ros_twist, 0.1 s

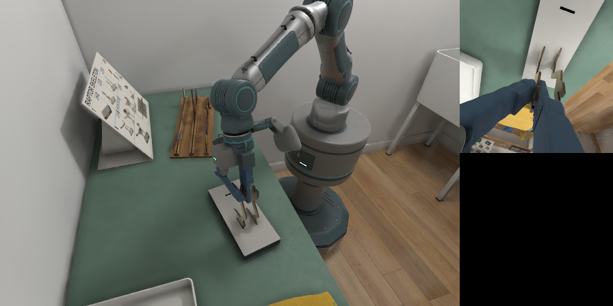R 663 220 144, 7 30 -95, -99 15 -3, 3. Camera 923 532 649, -43 -61 -66, -82 57 0

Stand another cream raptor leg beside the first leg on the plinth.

twist: {linear: {x: -0.007, y: 0.001, z: -0.005}, angular: {x: 0.00, y: 0.00, z: 0.00}}
gripper: {position: 0.000}
